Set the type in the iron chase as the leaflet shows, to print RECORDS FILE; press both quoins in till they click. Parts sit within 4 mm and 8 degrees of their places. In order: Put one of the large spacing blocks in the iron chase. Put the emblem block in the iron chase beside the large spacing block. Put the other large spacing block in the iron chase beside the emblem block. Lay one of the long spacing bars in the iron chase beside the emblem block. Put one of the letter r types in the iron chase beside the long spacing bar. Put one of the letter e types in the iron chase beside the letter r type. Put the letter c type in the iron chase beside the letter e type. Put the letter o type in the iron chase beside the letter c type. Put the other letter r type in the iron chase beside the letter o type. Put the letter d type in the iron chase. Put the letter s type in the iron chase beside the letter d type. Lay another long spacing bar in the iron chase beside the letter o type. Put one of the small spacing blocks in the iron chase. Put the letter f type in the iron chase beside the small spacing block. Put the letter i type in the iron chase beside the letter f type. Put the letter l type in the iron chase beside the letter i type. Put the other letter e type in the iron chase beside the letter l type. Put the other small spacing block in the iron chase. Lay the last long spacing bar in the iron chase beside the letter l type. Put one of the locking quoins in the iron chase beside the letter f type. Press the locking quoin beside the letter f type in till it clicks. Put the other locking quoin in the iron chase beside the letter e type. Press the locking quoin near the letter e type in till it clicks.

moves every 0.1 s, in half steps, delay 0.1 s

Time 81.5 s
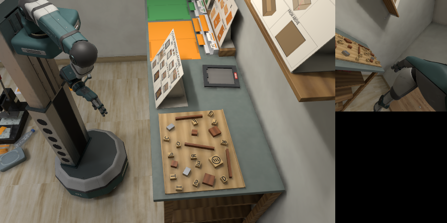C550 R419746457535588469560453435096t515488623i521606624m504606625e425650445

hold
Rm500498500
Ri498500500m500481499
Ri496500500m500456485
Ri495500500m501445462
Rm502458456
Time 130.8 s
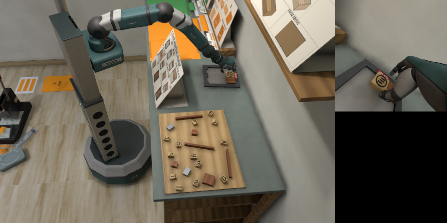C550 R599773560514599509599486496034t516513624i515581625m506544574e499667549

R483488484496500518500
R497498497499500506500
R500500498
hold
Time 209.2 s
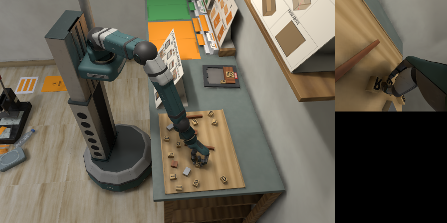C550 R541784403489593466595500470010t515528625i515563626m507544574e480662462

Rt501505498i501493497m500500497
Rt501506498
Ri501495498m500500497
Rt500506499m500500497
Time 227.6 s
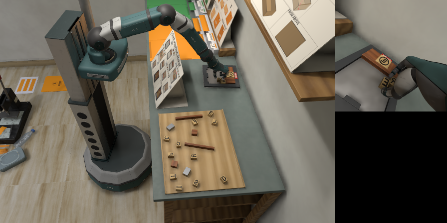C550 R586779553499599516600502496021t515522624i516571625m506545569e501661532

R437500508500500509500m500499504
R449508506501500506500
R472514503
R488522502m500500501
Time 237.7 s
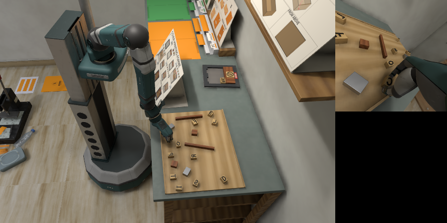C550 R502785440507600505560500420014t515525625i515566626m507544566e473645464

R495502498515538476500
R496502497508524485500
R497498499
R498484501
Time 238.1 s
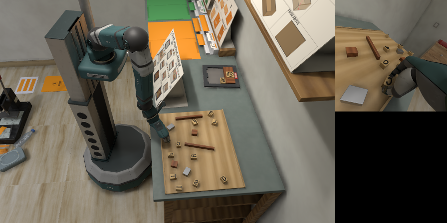C550 R502785440523597511541500409014t515525625i515566626m507544566e472646463

R500468500499496503500
R503456501495484512500
R513454504490470519500
R552466522491466514500
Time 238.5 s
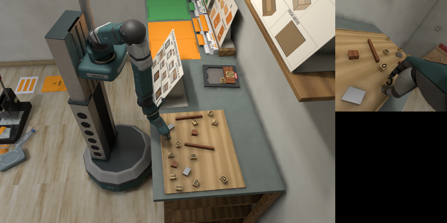C550 R502777440517598509548500412014t515525625i515566626m507544566e470640465

R593480544496468505500
R615486555500472500500
R618488558500474500500
R618488558502474499500
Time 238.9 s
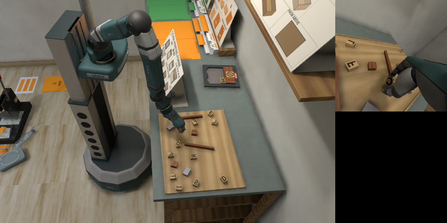C550 R521773449510599509567500426014t515525625i515566626m507544566e475636475

R619486560502476499500
R619486560502478499500
R619488560501480497500
R619488560501480497500
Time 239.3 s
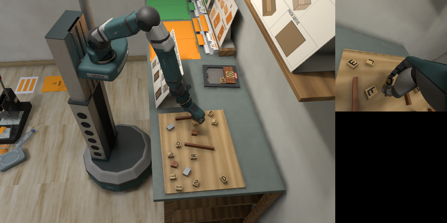C550 R546770461508599512579501439014t515525625i515566626m507544566e483638485

R616488561502482499500
R607488566502482499500
R593492575501482497500
R564498597501482497500
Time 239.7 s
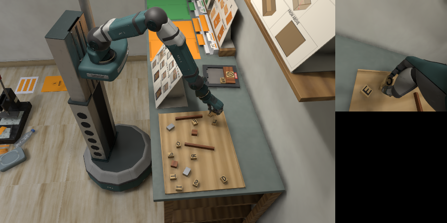C550 R570768474507599513587501450014t515525625i515566626m507544566e491643493

R537506618501480497500
R524510627501480497500
R522510628502480499500
R524510627502480499500
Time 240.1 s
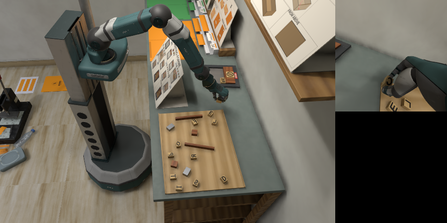C550 R578769499506599515593500464014t515525625i515566626m507544566e495646505

R525508629502480499500
R523508630502480499500
R521510631502480499500
R523510630502480499500
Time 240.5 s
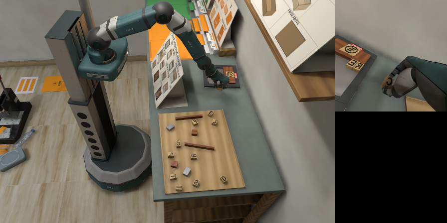C550 R583771526503599517598500479014t515525625i515566626m507544566e498650517

R523510630502480499500
R522508628502482499500
R520508620502484499500
R511506578502490499500
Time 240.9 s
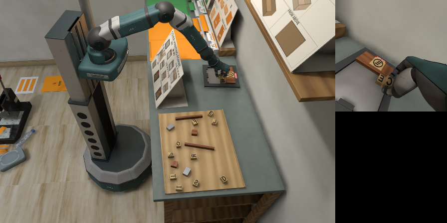C550 R588773553501598518600500493014t515525625i515566626m507544566e500656530

hold
R499498503
hold
hold
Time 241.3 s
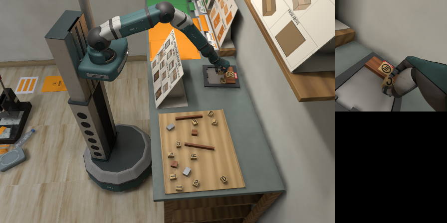C550 R589774559501598519600500496014t515525625i515566626m507544566e500659535

hold
R500512500t500511497i502491498m500501499
R498522501t500512497i502490498m500501498
R498516501499498498500
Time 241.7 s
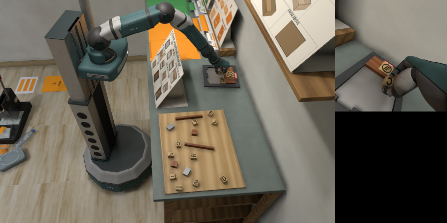C550 R589776560501598519600500496014t514526624i515566626m507544566e500660535

Ri501489497m500501498
R499500498500500500500
R499500498
hold
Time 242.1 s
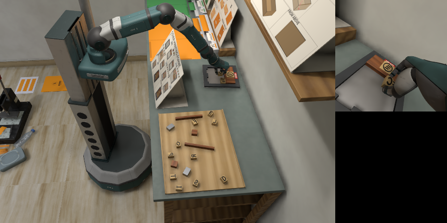C550 R589777560501598518600499497014t514526624i515566626m507545563e501661535

hold
hold
R500512500502502499500
R499526498504504498500
R497532499504504498500
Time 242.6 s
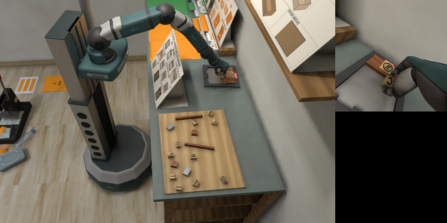C550 R588778560502598519600499496014t514526624i515566626m507545563e501662535

R497530499504504498500
R499522498
R500514496
R499508494
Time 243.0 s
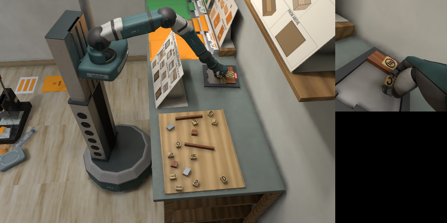C550 R588784559503598521600498493014t514526624i515566626m507545563e502666535

R499504494
R500502496
hold
R501502497500500500500
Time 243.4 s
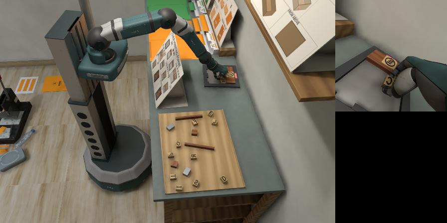C550 R588785559503598521600498493014t514526624i515566626m507545563e502667535

hold
R500500500
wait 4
Rt501511497m500500499
hold
hold
Rt501510498i501490498
Rt501505499i501495499
R499502498t500499500i500501500
R498502496t500498500i500502500
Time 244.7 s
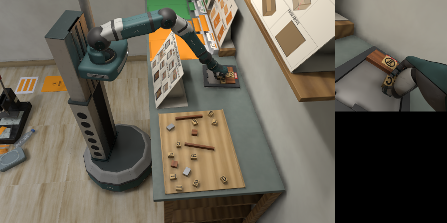C550 R588785559503598521600498493015t515525624i515566626m507545562e502667535

Rt500496500i500504500
Rt500496500
Ri500503500
Rt499500500
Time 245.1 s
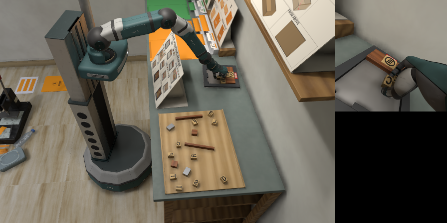C550 R588785558503598521600498493021t515522624i515569626m507545562e502667535

Rt500501500i500502500
hold
Ri499502500
hold
R500498500i499503500
R500492500498498501500
R500482500
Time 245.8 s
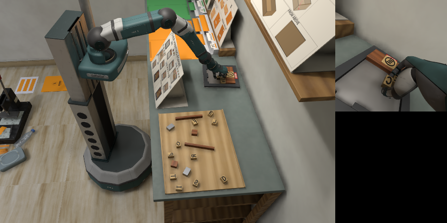C550 R588785559503598521600498493021t515522624i515571626m507545562e502667535

R500476500497496504500
R500476500496496505500m500499504
R494478501497496504500i500499500m500498507
R480486501499498507500m500499508
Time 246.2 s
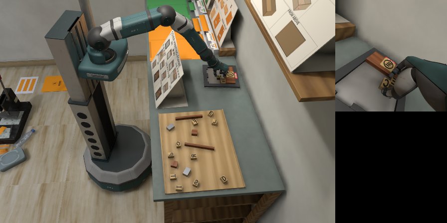C550 R588780558501598518600500496022t515522624i515573626m507545564e501663535

R459492503500500509500m499499507
R438498507501500511500m499500505
R443506507m500500502
R464512505m500500502
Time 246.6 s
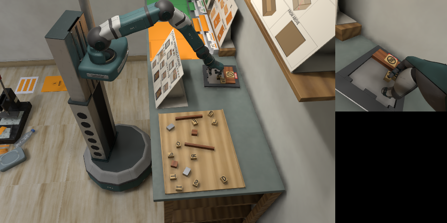C550 R578779559495598518600506496021t515522624i515572626m506543573e499657535

R483520502
R494524501
R503520501
R513508500
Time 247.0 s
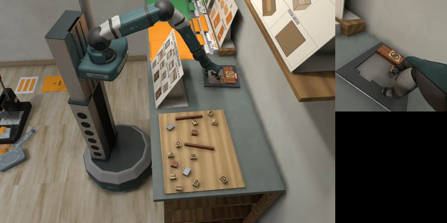C550 R574783560494598518600507496020t515522624i515572626m506543574e499657536

R520502499
R521500498i500499499
R521500498498500501500
R521500498
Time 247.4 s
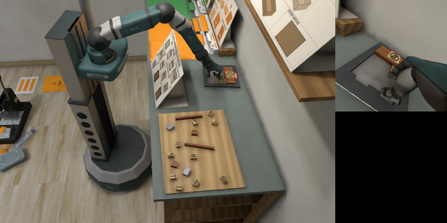C550 R579783560494598518600507496020t515522624i515571625m506543574e500660536

R515500499
hold
R504500498i500503501
Ri500504501
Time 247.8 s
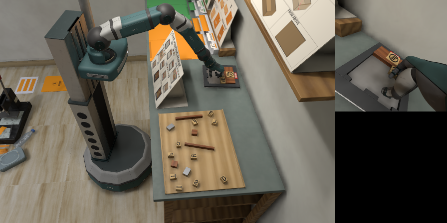C550 R581783559494598517600507496018t515522624i516568625m506543574e501662536

hold
R500498500i499505501
R498494501i499506501
R498480501
R497460499
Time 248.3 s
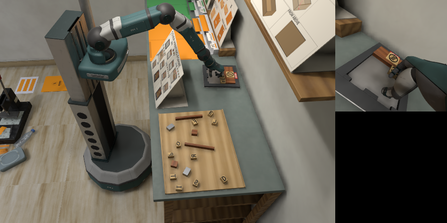C550 R581782559494598518600507496020t515522624i515572626m506543574e500661536

R500448478498500496500i499500500
R506444447496500488500i500498499
R506460447496500488500
R501482472i500498500
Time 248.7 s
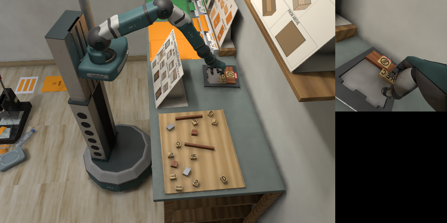C550 R581772552500599516600501496021t515522624i515573625m506543574e498653533

R501496493499500498500
hold
hold
hold
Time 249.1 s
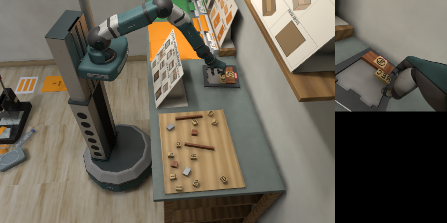C550 R582770551501599515600500496020t515522624i515572626m506543574e497651531

hold
R492488450500508500500t500496500i500504500
R484476396500518500500
R479470373500522500500
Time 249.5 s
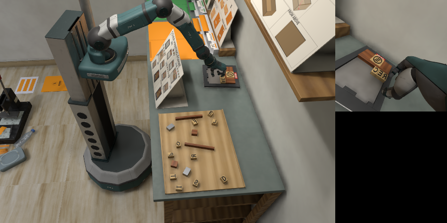C550 R581769543502599515600500492023t515521624i515574626m506543574e497649529

R478472372500522500500
R481472372498522501500
R481472372499524503500
R480470371501524502500
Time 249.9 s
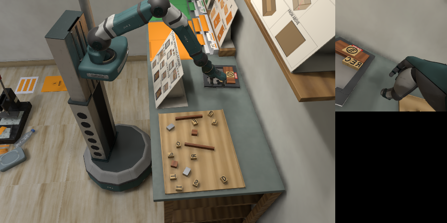C550 R576763517504599515597500475026t515518624i515576626m506543574e494641516

R475474371500524500500
R458488380504528498500
R437506388507534496500
R420518395511538494500
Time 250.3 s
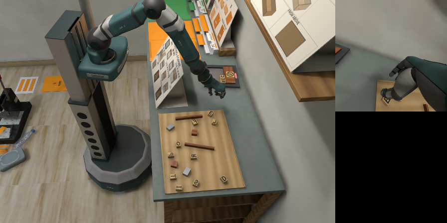C550 R569759491508598516590500456026t515518624i515576626m506543574e489636504

R413522399511542492500
R408526401511542492500
R406528402511542490500
R406528402511542490500
